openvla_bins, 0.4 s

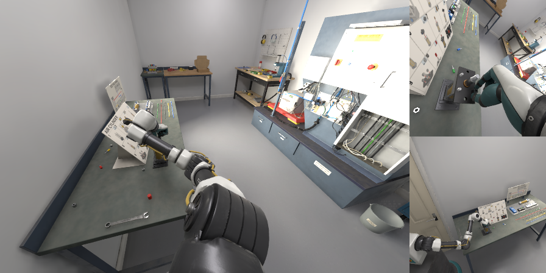R -261 21 781, -1 80 60, 10 -60 80, 3, tips 15 33 125, 16 59 126, 7 44 69, -10 42 61, -21 41 56. Base. Head -74 35. Camera 1510, 1 -82 -58

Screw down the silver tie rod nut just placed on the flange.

128 128 128 128 128 128 11 119 129 128 136 126 128 128 128 128 128 128 128 128 128 128 128 128 128 128 128
